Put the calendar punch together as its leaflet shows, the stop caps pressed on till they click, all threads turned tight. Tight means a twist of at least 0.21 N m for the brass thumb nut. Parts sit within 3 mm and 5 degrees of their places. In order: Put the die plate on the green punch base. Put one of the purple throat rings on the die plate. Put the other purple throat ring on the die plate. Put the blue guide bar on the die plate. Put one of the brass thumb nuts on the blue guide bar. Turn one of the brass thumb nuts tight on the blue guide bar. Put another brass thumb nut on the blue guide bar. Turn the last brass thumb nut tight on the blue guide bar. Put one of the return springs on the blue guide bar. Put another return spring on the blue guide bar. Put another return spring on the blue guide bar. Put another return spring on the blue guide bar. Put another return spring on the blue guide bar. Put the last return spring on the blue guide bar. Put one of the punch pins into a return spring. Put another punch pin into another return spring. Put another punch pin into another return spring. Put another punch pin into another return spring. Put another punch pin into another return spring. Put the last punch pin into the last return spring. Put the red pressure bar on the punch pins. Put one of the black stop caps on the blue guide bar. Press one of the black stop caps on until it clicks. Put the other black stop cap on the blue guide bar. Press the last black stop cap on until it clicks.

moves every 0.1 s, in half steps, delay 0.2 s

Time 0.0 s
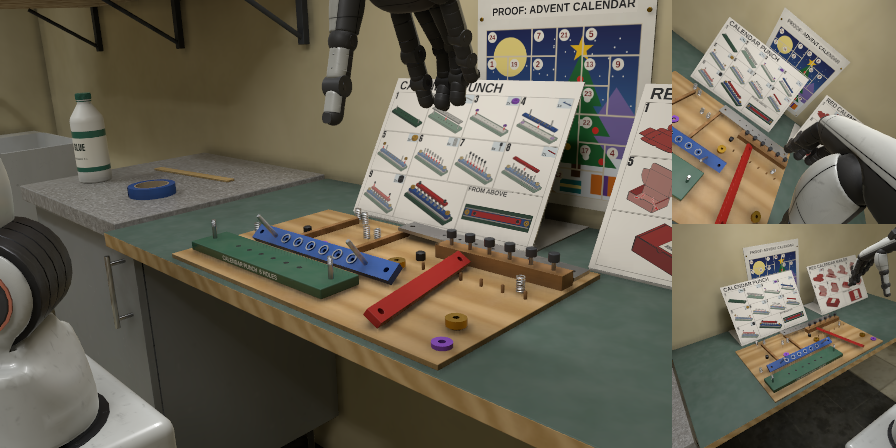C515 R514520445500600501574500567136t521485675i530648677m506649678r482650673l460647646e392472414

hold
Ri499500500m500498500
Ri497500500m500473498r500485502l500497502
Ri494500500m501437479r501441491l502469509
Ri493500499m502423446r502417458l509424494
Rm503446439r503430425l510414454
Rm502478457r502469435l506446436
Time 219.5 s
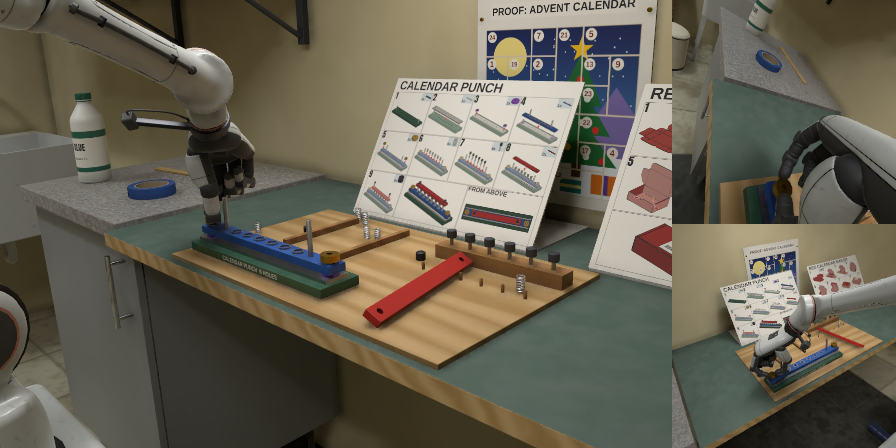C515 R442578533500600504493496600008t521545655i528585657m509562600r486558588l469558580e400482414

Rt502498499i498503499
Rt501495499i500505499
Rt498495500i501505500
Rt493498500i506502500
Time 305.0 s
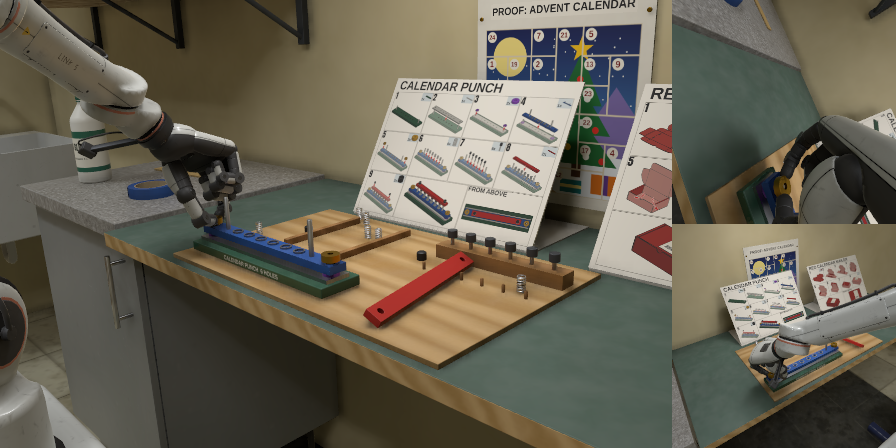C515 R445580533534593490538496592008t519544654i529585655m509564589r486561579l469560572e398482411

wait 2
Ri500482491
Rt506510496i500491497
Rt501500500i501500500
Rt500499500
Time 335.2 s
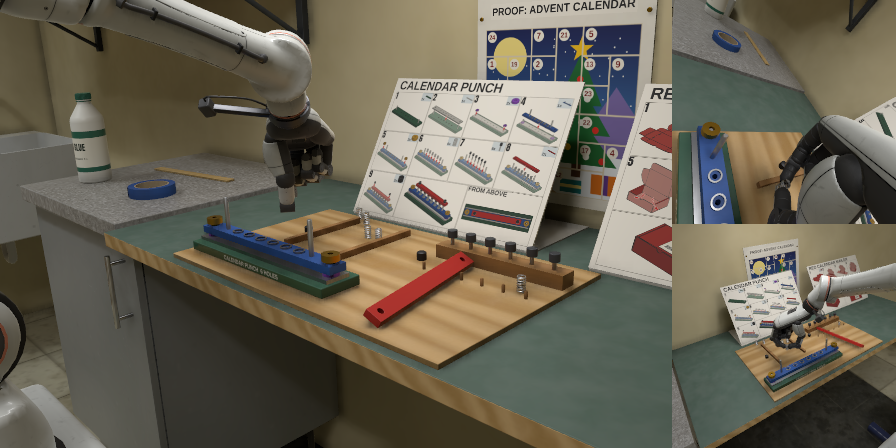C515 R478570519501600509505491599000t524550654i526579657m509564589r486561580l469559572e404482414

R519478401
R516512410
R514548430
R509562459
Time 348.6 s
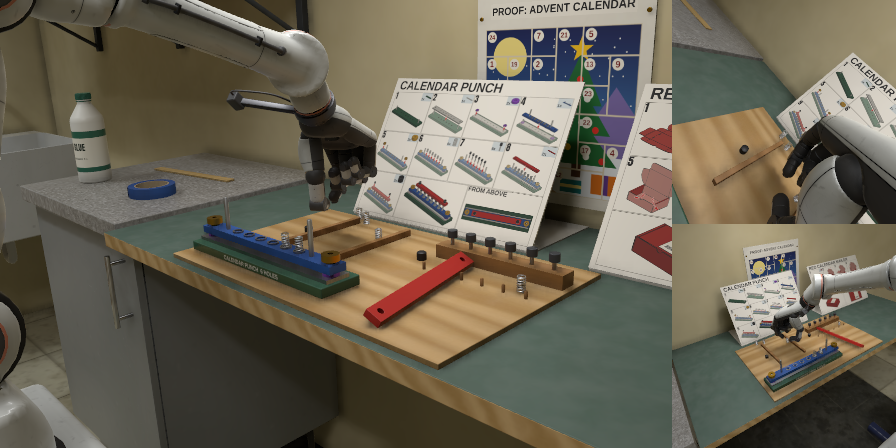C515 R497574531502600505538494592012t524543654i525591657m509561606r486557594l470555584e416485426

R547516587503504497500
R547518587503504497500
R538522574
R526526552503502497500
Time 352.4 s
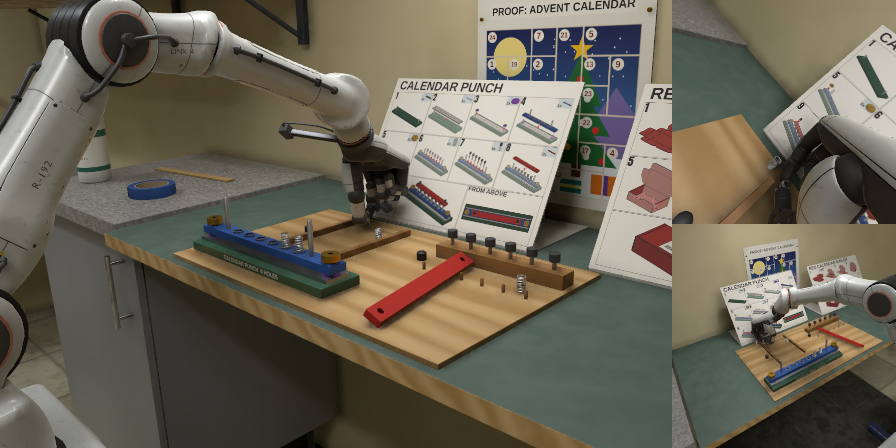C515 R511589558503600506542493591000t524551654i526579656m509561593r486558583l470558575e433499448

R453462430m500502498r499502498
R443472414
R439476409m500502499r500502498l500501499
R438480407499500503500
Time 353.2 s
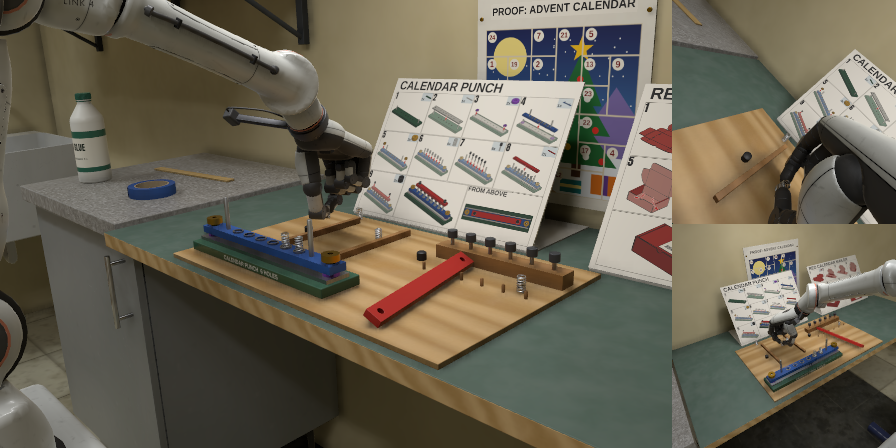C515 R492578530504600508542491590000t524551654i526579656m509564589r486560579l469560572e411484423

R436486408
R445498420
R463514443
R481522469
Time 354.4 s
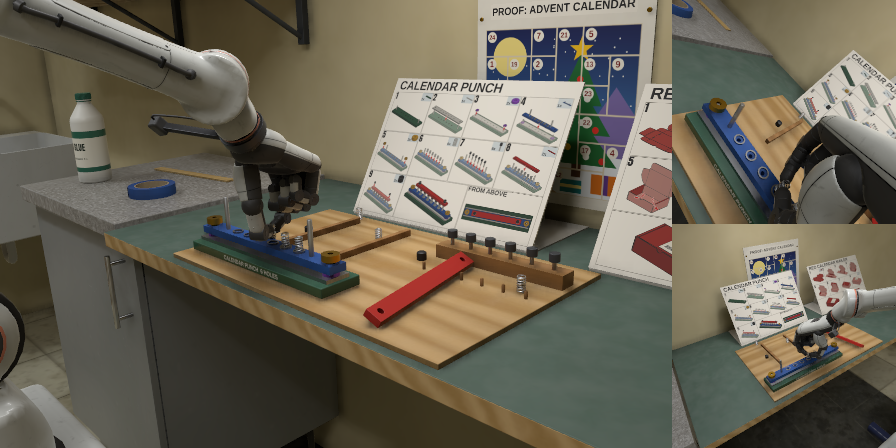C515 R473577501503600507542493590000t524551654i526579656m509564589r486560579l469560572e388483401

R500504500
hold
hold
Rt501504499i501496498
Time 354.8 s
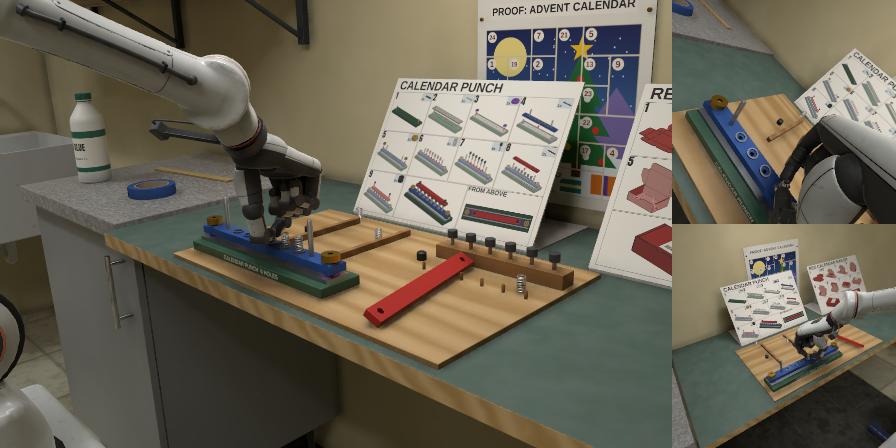C515 R473579501503600506542493590000t524551654i526579656m509564589r486560579l469560572e388482401

Rt500501500i500499500
Rt500499500i500501500
Rt500499500i500501500
Rt500498500i500502500
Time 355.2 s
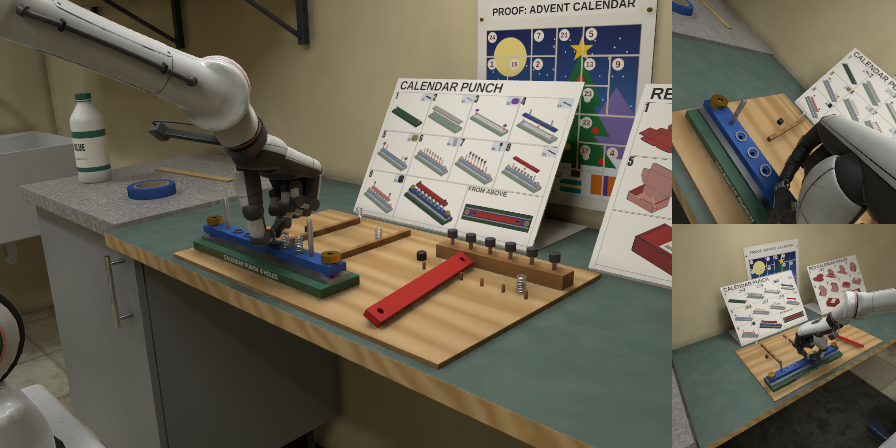C515 R473579501503600507542493590000t524551654i526580657m509564589r486560579l469560572e388482401

Rt500498500i499502500
Rt500494500i499507499m500499502r500499502l500499502
Rt500495500i499506500m500499508r500496504l501496504
Rt500498500m500497511r500498509l501497507
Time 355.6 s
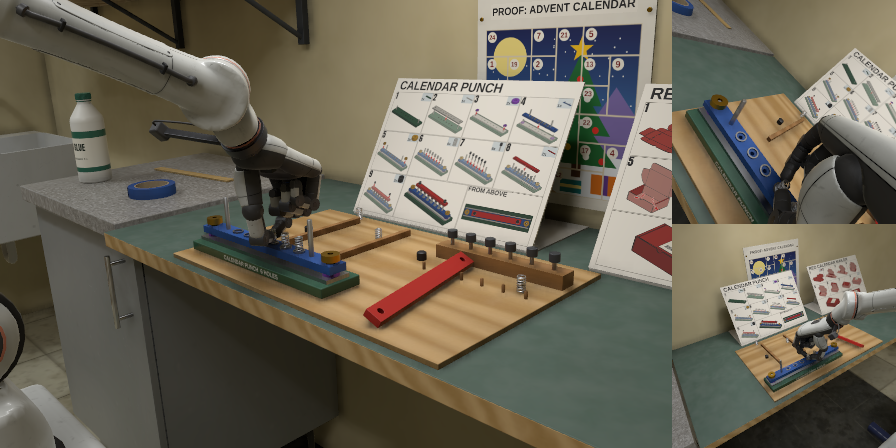C515 R473579501503600507542493590004t524548654i526582657m509564589r486560579l469560572e388482401

Rm500498510r500499506l502497506
Ri500501500m500500507r500500504l501499507
Rm500500503r500500503l501500505
Rm500501503r500500503
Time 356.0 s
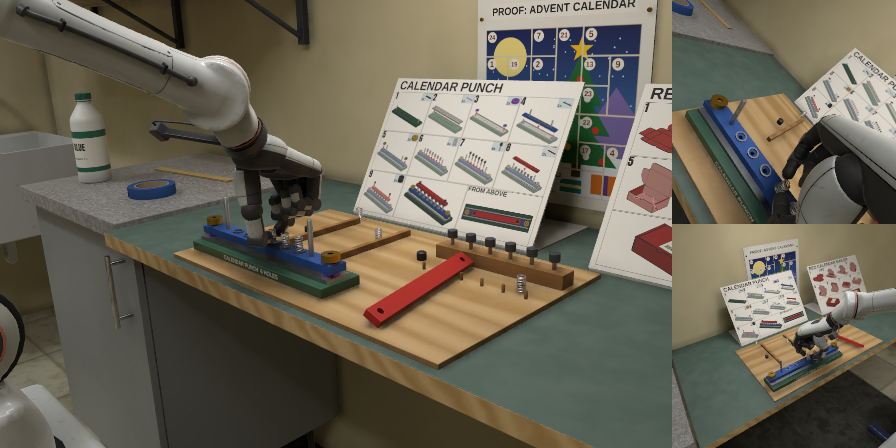C515 R473579501503600507542493590008t524545654i525588657m509561601r486558588l470556579e388482401

Rr500500503l500500502
Rr500500503
R500494500t500498500i499502500m500500501r500500503
R501472502500504500500
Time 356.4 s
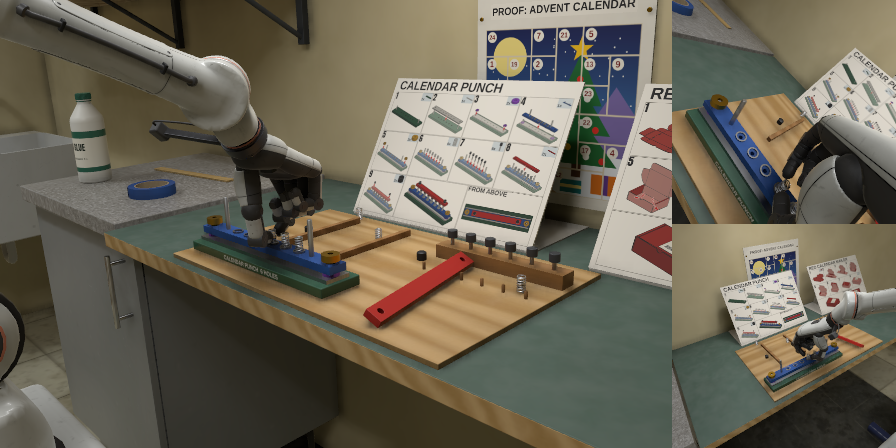C515 R473579501503600507542493590009t524545654i525589657m509562604r486557591l470556584e388482401

R506450511500508500500i500501500
R522452539500514500500
R541466570500520500500
R550488589500524500500
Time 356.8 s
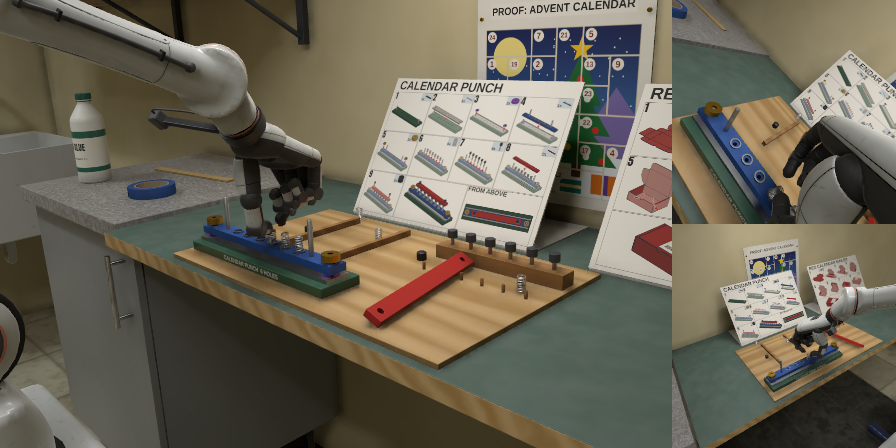C515 R473573503503600507545493589012t524543654i524591657m509562605r486557594l470555584e388483400

R551504592500528500500
R549512593501530497500
R551514592503532497500
R551514592503532497500
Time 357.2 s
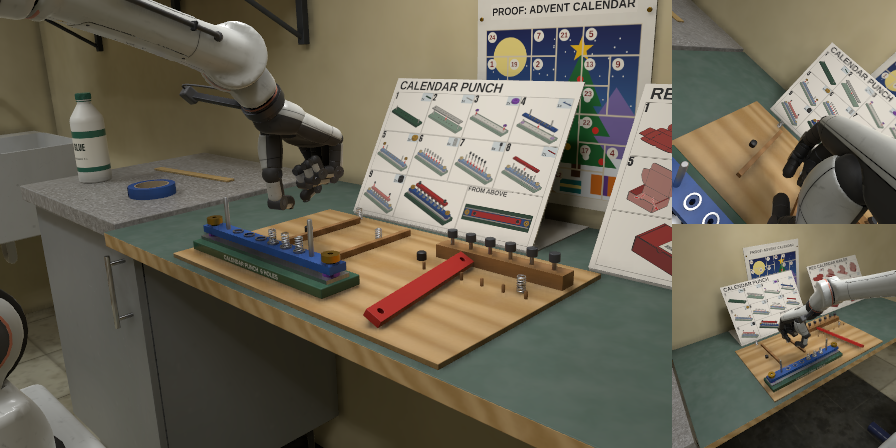C515 R483570520503600505561495579012t524543654i525591657m509562605r486557594l470555584e400482412

R550516591501532497500
R548516591501530497500
R550516591503528497500
R550518591502526495500
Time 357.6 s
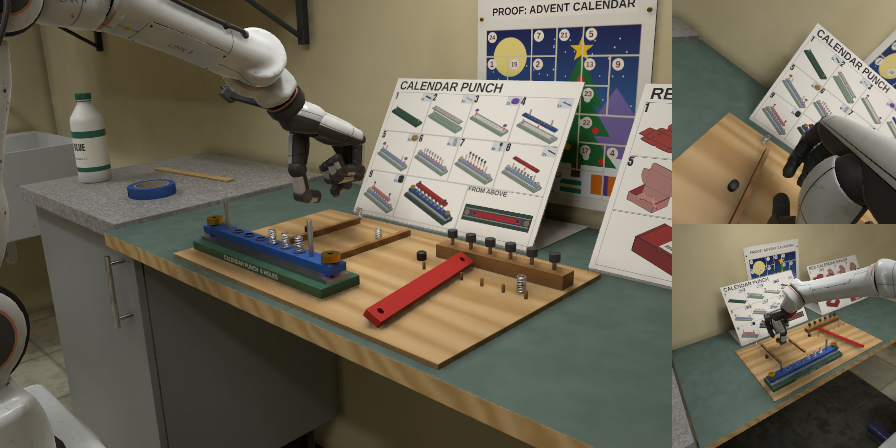C515 R495574543504600504580495560012t524543654i525591657m509562605r486557594l470555584e415488436

R548522585501524496500
R537528564501516497500
R522532539501508497500
R510520516503504497500
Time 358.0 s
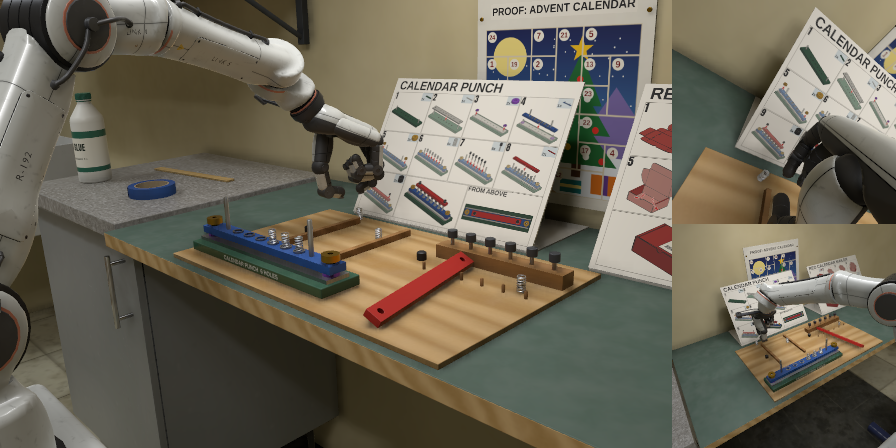C515 R505577561505600503589494546012t524543654i525591657m509562605r486557594l470555584e423497451

hold
R501498496
hold
R501498497500500500500
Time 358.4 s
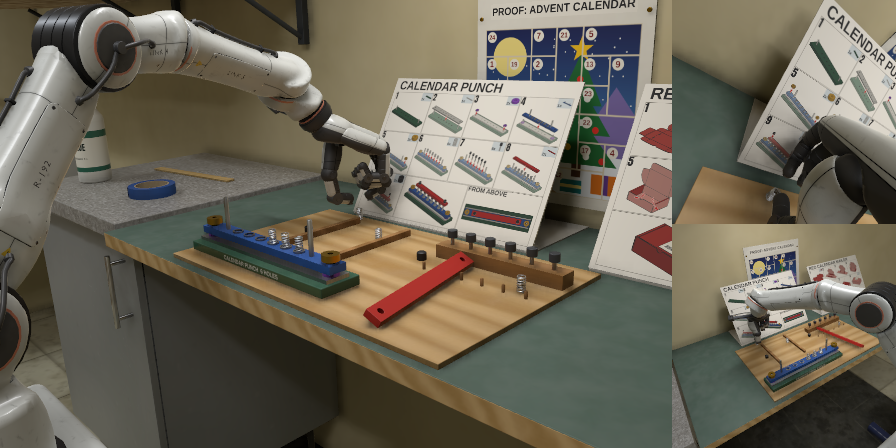C515 R508582566506600503591493542012t524543654i525591657m509562605r486557594l470555584e425502457

hold
R499506498
R499520498
R499530496
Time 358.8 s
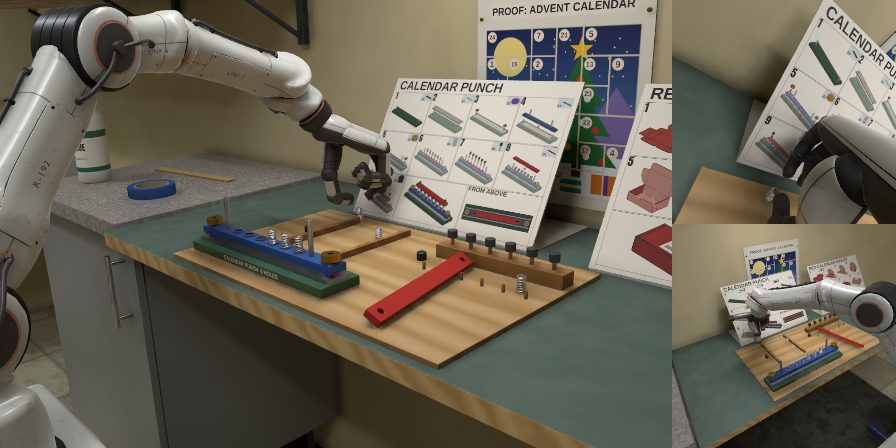C515 R508582566506600503591493542012t524543654i525591657m509562605r486557594l470555584e425502457

R499532496
R499522498
R499508498
hold
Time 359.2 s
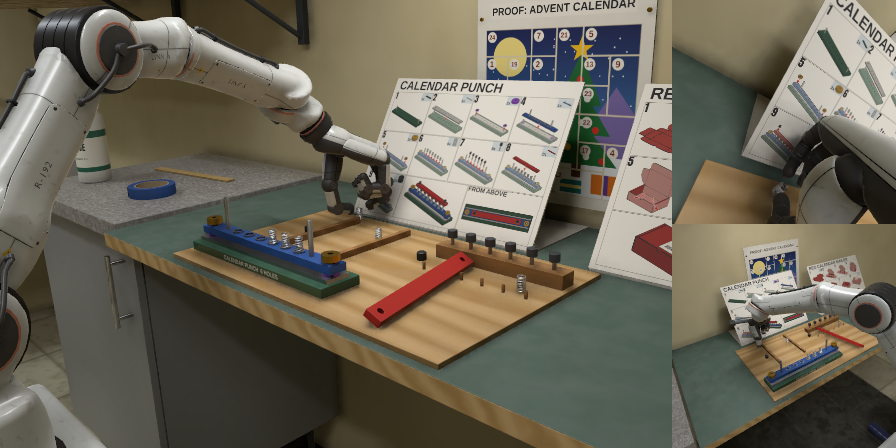C515 R508589566506600503591493542012t524543654i525591657m509562605r486557594l470555584e426503458

hold
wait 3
R501496496
hold
hold
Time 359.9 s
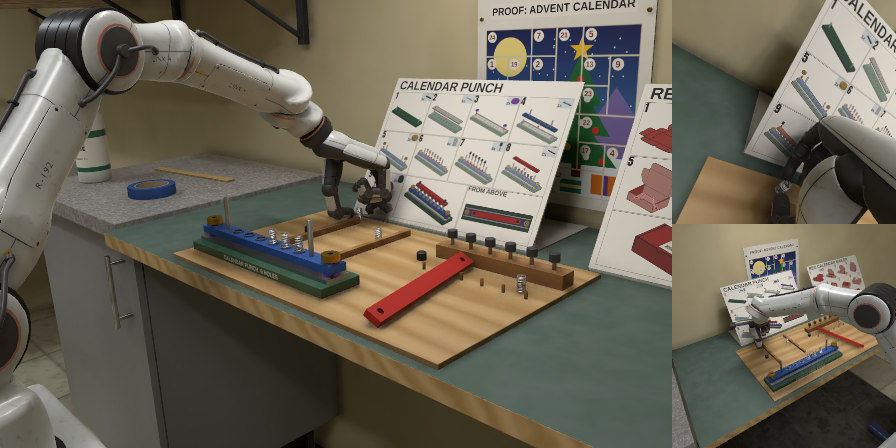C515 R508589566506600503591493542012t524543654i525591657m509562605r486557594l470555584e426503458

hold
Rt500503501i500497500
Rt500506501i500495500
R499498498t500505500i500495500
Ri501495500
Rt501502500i501495500
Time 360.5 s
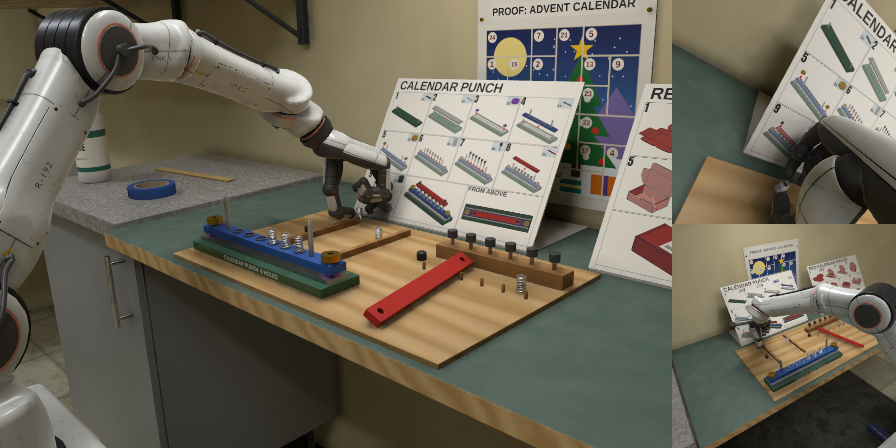C515 R508589566506600503591493542006t524547655i525587657m509562605r486557594l470555584e426503458

Ri501494500
Rt500503500i500494500
Rt500504500i500494500
Rt500501499i500499499
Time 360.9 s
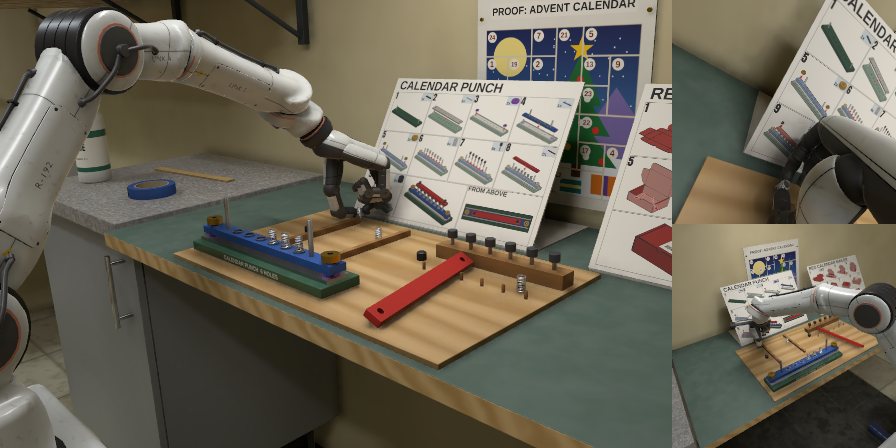C515 R508589566506600503591493542001t525549655i526582657m509562605r486557594l470555584e426503458

Rt501503498i501497497m500500498r500500498l501500498
Rt501505497i501495496m500499495r500500496l501501496
Rr500500496
Rt501506498i501494498m500500495r500500496l501501496
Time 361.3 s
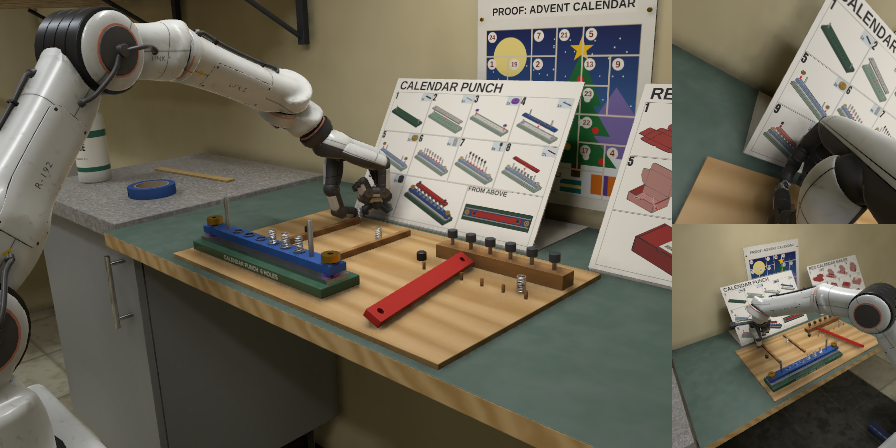C515 R508589566506600503591493542000t525550655i526580657m509562604r486557592l470555583e426503458

Rm500500495r500500496l501501497
Rr500500496l501501497
Rm500500496r499501496l500501497
Rm500500496r499501496l500501497
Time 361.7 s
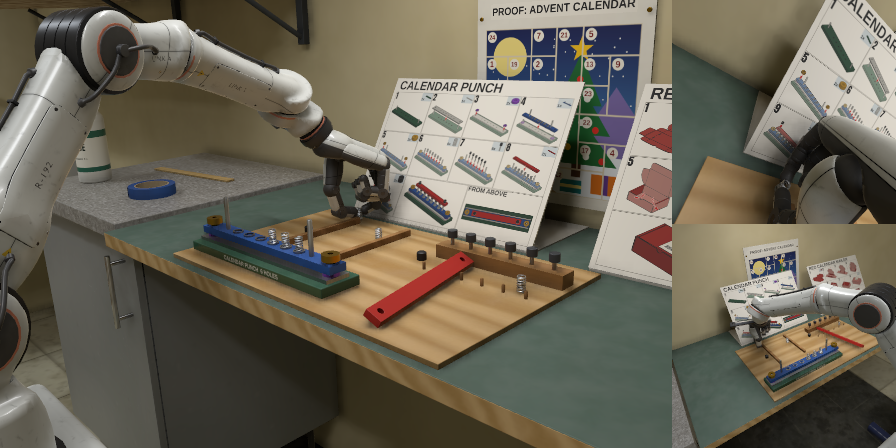C515 R508589566506600503591493542000t525551655i526579657m509561598r486557588l470557579e426503458

R499494496
R494476489m500501496r500501496l500501497
R486460477
R469458453
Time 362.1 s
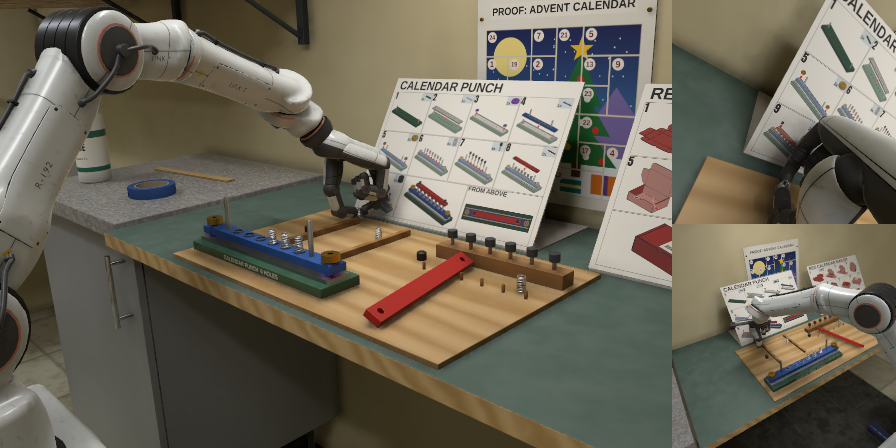C515 R508589566506600503591493542000t525551655i526579657m510561593r486558583l470558575e426503458

R453466432m500502498r499502499l500501499
R445474420
R444482416
R444488416
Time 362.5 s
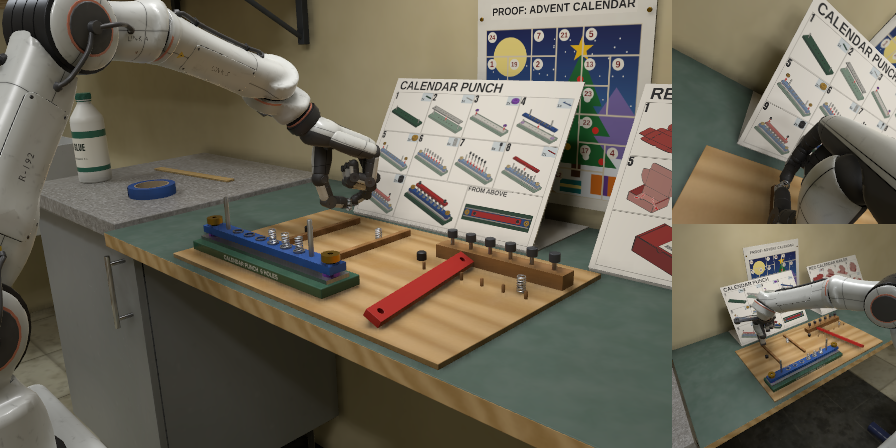C515 R500580555507600504591492542000t525551655i526579657m510563589r486560580l469560573e417492444

R444486416
R441486415
R444488416
R444488416
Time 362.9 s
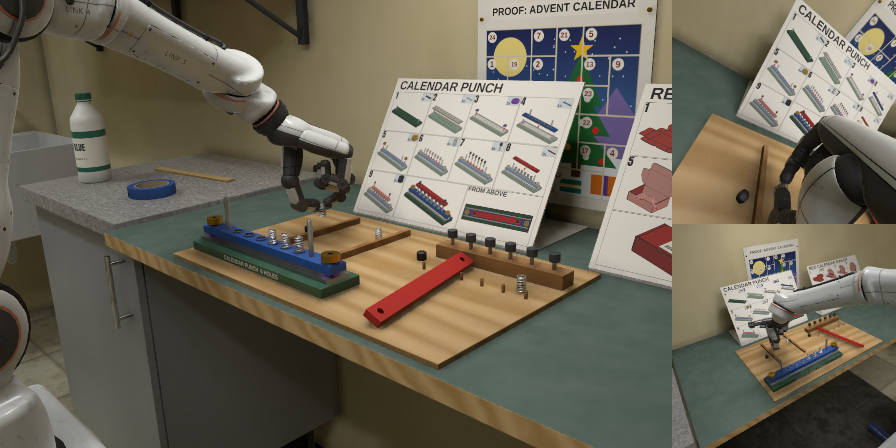C515 R489578539507600505591492542000t525551655i526579657m510564589r485560580l469560572e409486431

R444488416
R442490416
R445494421
R458504438
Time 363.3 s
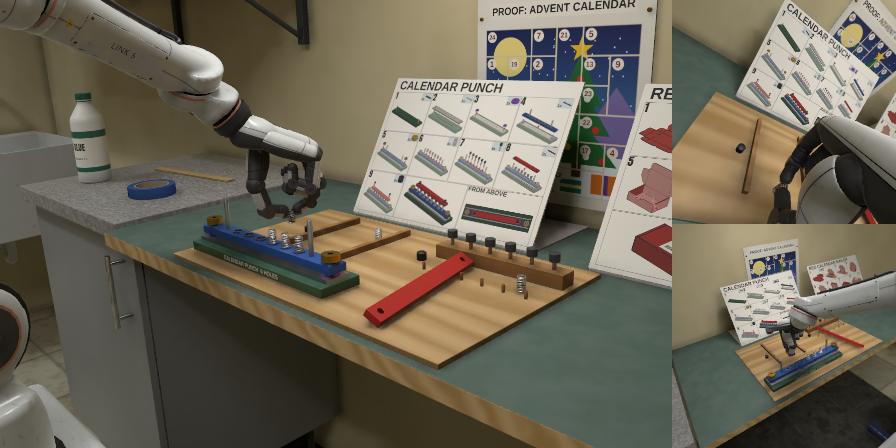C515 R475575519507600505591491542000t525551655i526579657m510564589r485560580l469560572e396482407

R473512459
R487510479
R496504493
hold
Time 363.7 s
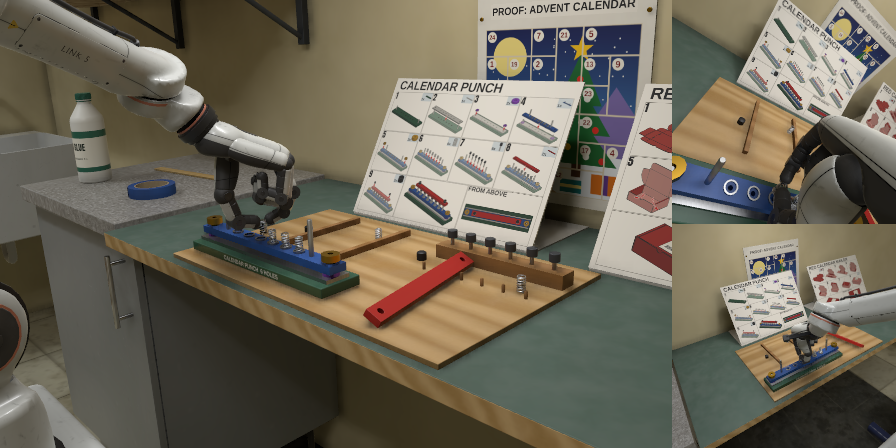C515 R468576507507600505591492542000t525551655i526579657m510564589r485560580l469560572e392483398

hold
hold
hold
hold
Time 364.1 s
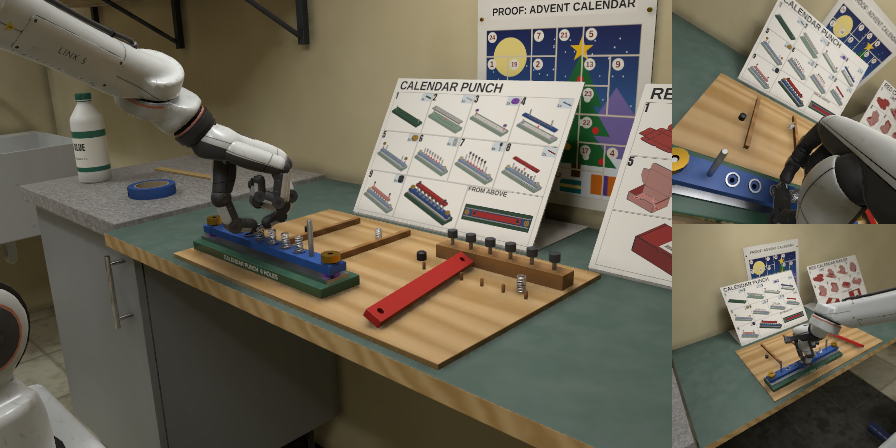C515 R467577507506600504591493542000t525551655i526579657m510564589r485560580l469560572e392483398

R502500499
hold
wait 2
R499502498
R500506500
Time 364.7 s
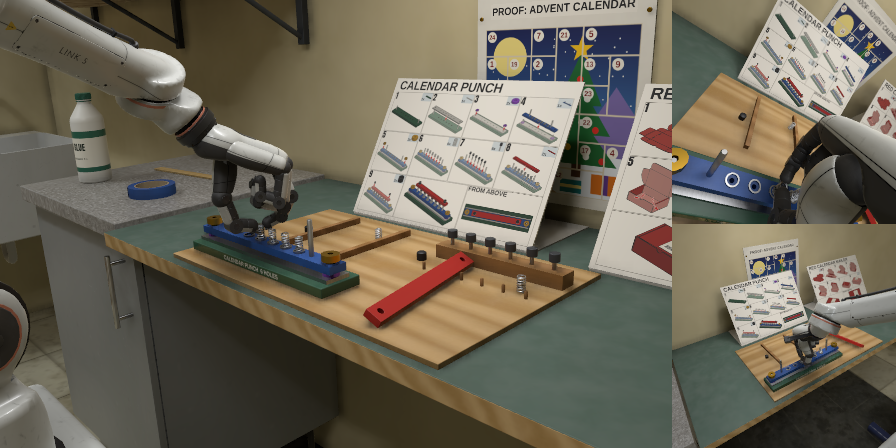C515 R467577507506600503591493542000t525551655i526579657m510564589r485560580l469560572e392483398

R500508500
R499506498
R499506498
R499508498
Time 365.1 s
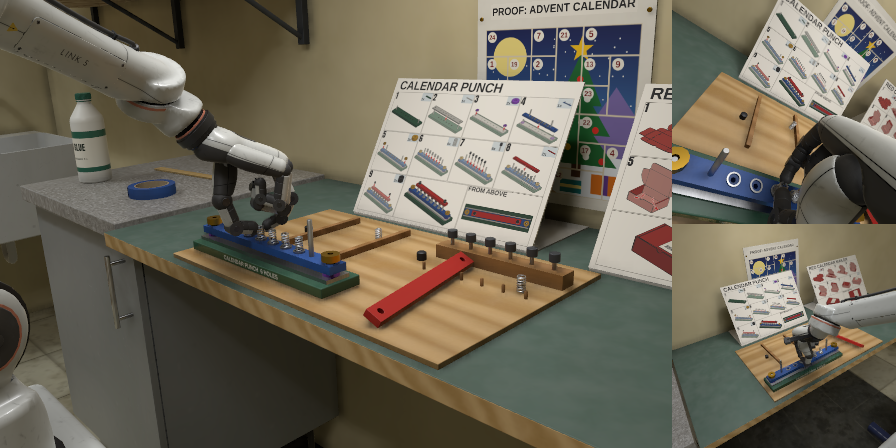C515 R467578507506600504591493542000t525551654i526579657m510564589r485560580l469560572e392482398

R499508498
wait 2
R501502497
R501498497
hold
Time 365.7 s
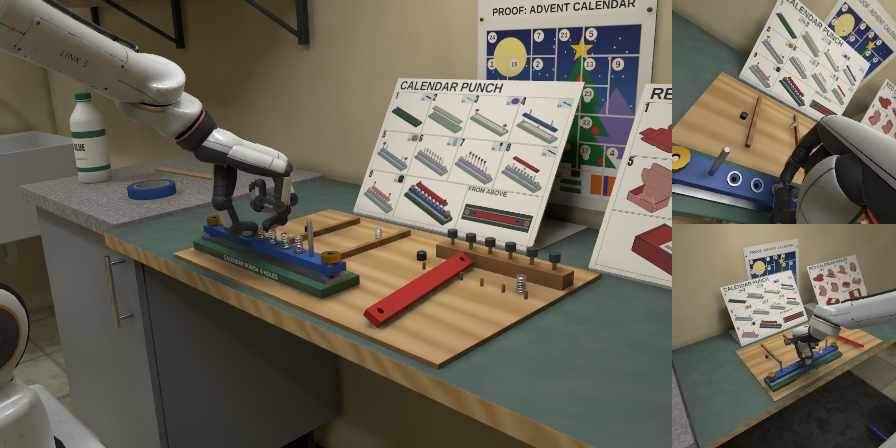C515 R467578507506600504591493542000t525551654i526579657m510564589r485560580l469560572e392482398

hold
R501504496
R501508496
hold
hold
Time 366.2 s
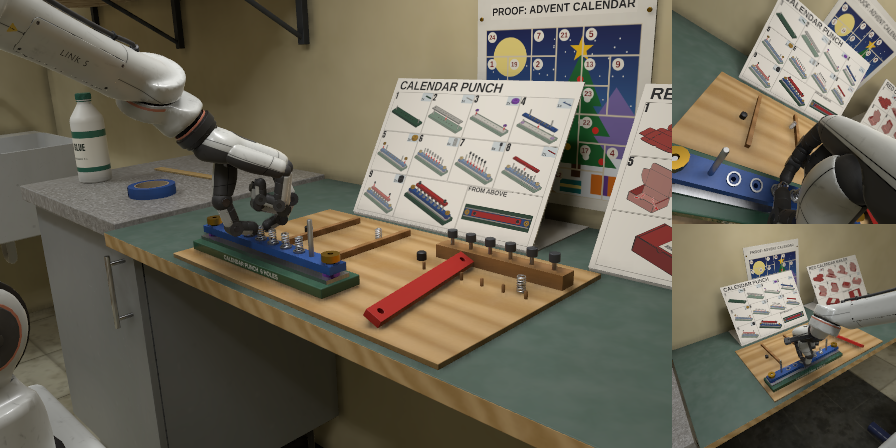C515 R467578507506600504591493542000t525551654i526579657m510564589r485560580l469560572e392482398

R500500500
hold
Rt500504499i501496498r500501499
Rt500501499i500498499
